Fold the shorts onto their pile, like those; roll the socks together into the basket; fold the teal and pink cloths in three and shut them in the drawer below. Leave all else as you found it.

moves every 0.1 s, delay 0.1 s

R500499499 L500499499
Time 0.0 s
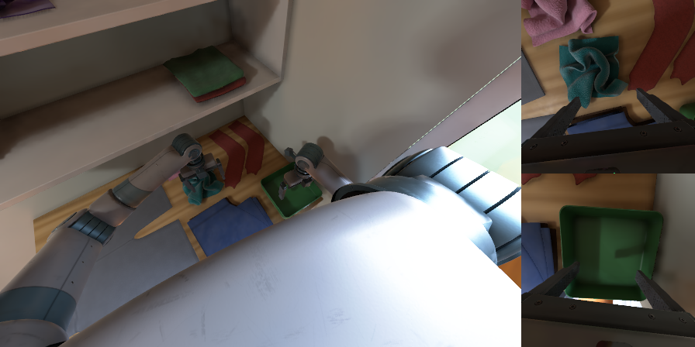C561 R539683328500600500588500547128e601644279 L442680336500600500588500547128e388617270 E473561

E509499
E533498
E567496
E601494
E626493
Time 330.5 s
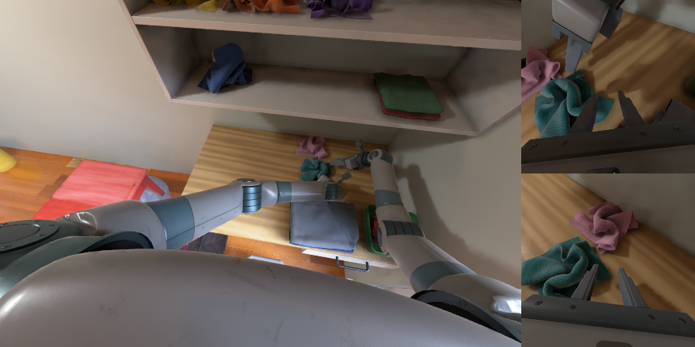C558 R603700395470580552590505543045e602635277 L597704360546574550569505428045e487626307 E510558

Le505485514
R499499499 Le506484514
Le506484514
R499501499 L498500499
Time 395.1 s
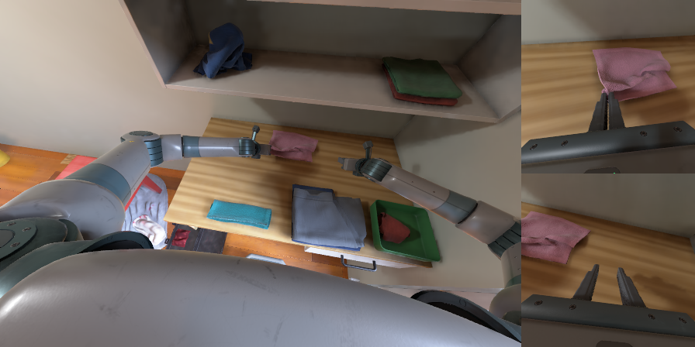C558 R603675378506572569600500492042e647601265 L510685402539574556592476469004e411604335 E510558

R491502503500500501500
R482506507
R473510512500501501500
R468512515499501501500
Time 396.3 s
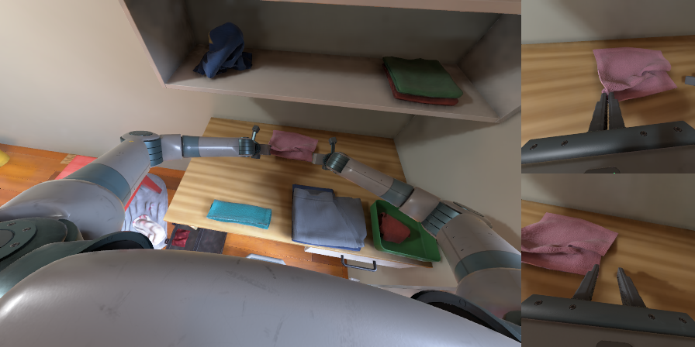C558 R575686392504574567599503490042e626615282 L510685402538574556592476469004e411604335 E510558

R483505507
R492502503500500501500
hold
hold
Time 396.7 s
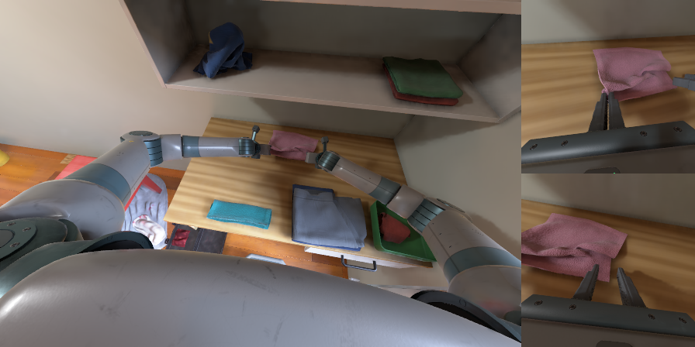C558 R570688395504574567599504490042e620618286 L510685402538574556592476469004e411604335 E510558

hold
R500502499
R499505500
R498508501
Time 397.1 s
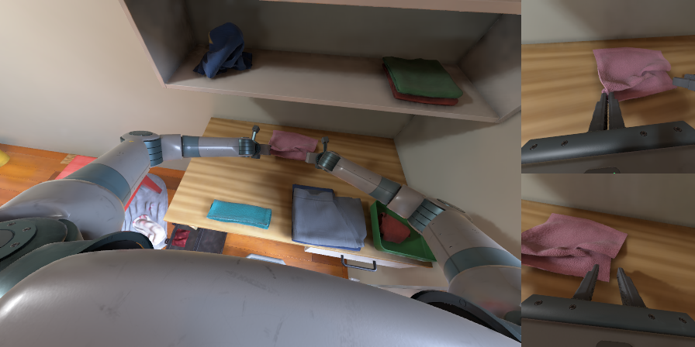C558 R570689395503574567599504490042e620618286 L510685402538574556592476469004e411604335 E510558

R498509501
R498509501
R499508500e494500506
R499504500e495499506
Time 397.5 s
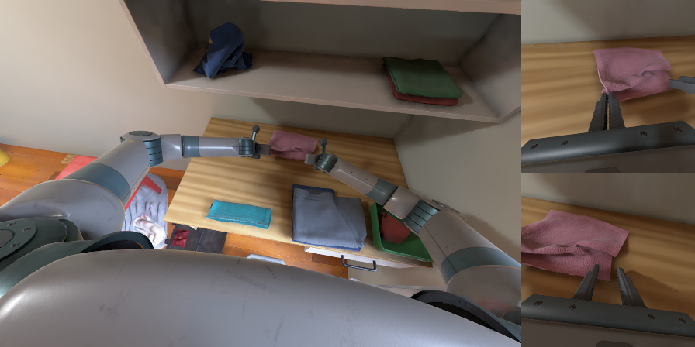C558 R569693396503574567599504490042e618619286 L510685402538574556592476469004e411604335 E510558

R500501500500501499500
hold
hold
hold
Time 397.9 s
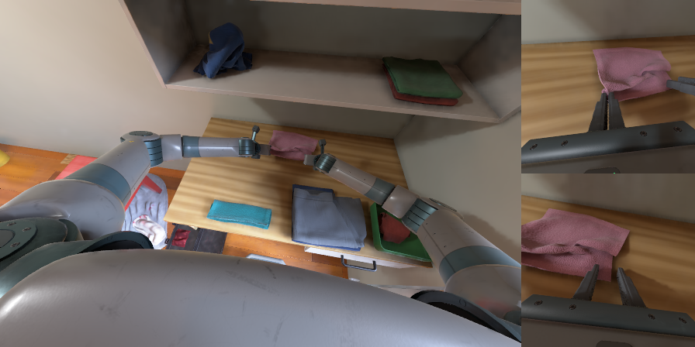C558 R569694396504574567599504489042e617619287 L510685402538574556592476469004e411604335 E510558

hold
R500500499
R500502499
R500503499
R499503499
R500504498
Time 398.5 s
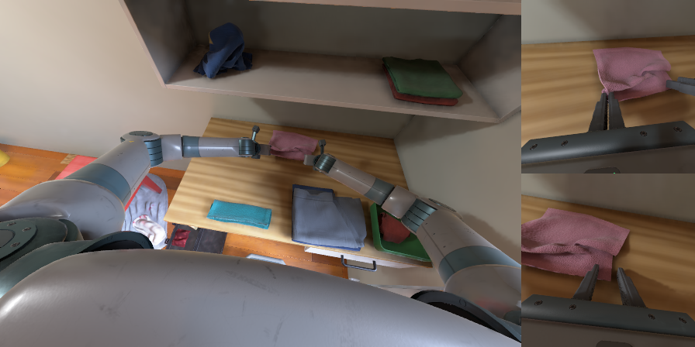C558 R569694396504574567599504489042e617619287 L510685402538574556592476469004e411604335 E510558

hold
R500503499499500500500
R500503499499500500493
R499503499
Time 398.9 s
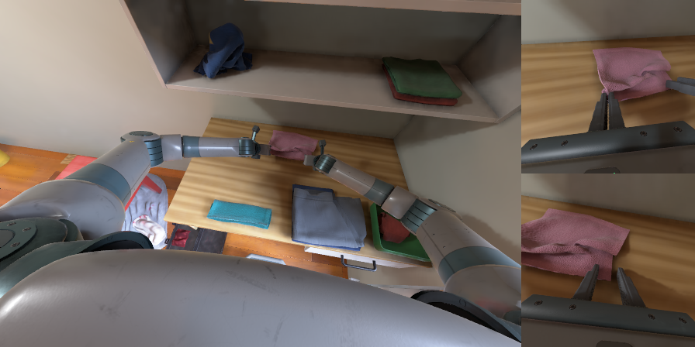C558 R569694396504574567599505490035e617620287 L510685403538574556592476469004e411604335 E510558

R498503499499500499493
R497503499
R497502499499500499492
R496503499
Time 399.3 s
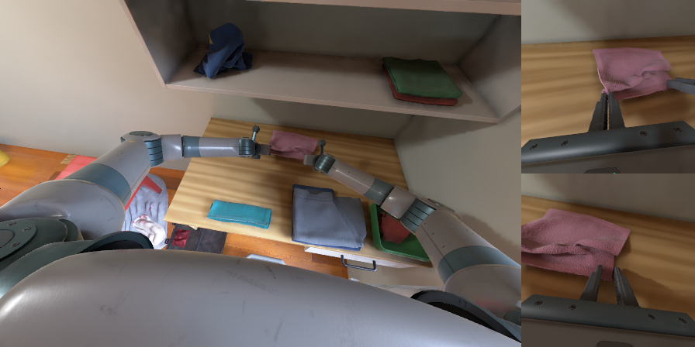C558 R568694397504574567599504490020e616620287 L510685403538574556592476469004e411604335 E510558

R496503499499500500493
R495503499
R495502499499500500496
R494502499
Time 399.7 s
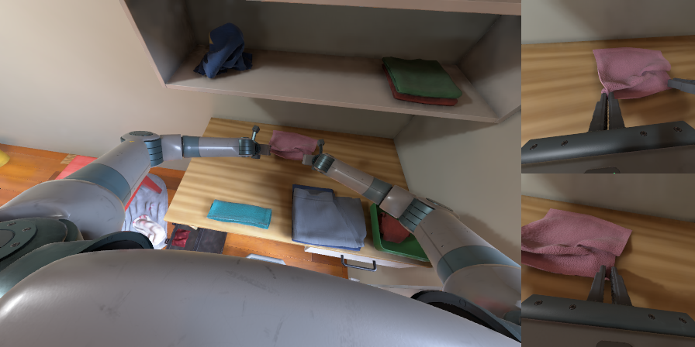C558 R567694397504574567599504490008e616620287 L510685403538574556592476469004e411604335 E510558

R495503499500500500495
R494503499
R495502499
hold
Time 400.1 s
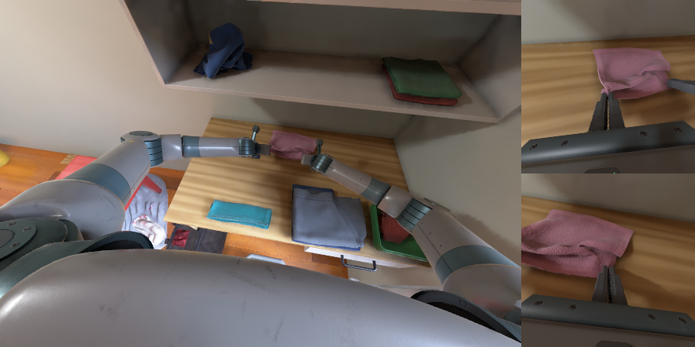C558 R566694397504574568599504489004e615620288 L510685402538574556592476469004e411604335 E510558

hold
R498503499
hold
R498502499
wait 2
R495497496497502503500 L496496498497497497500
R491491494496505507500 L492492497494495495500
